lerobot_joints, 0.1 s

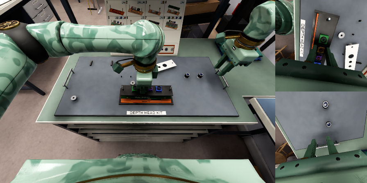R joints 117 64 -109 102 -114 101 -84, 497 -359 112, 0 2 -100, 100 0 0, 33. L joints 99 10 -90 103 123 -110 37, 418 -22 89, 0 0 -100, 100 -2 0, 29. Torso joints 254. Base. Head 0 58. Camera 171 0 453, 53 0 -85, 0 -100 0
{"right_j1.pos": 117.4, "right_j2.pos": 64.1, "right_j3.pos": -109.0, "right_j4.pos": 102.2, "right_j5.pos": -114.5, "right_j6.pos": 100.6, "right_j7.pos": -84.2, "right_grip.pos": 30, "left_j1.pos": 98.5, "left_j2.pos": 10.2, "left_j3.pos": -89.6, "left_j4.pos": 103.1, "left_j5.pos": 122.8, "left_j6.pos": -110.1, "left_j7.pos": 37.3, "left_grip.pos": 26, "t1.pos": 253.6, "forward.pos": 0.0, "left.pos": 0.0, "turn_left.pos": 0.0, "pan.pos": 0.0, "tilt.pos": 58.0}

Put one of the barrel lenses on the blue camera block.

{"right_j1.pos": 116.3, "right_j2.pos": 62.4, "right_j3.pos": -109.2, "right_j4.pos": 100.9, "right_j5.pos": -114.2, "right_j6.pos": 99.2, "right_j7.pos": -88.0, "right_grip.pos": 33, "left_j1.pos": 101.0, "left_j2.pos": 10.7, "left_j3.pos": -88.9, "left_j4.pos": 103.4, "left_j5.pos": 125.8, "left_j6.pos": -110.7, "left_j7.pos": 37.4, "left_grip.pos": 26, "t1.pos": 253.6, "forward.pos": 0.0, "left.pos": 0.0, "turn_left.pos": 0.0, "pan.pos": -0.1, "tilt.pos": 57.9}
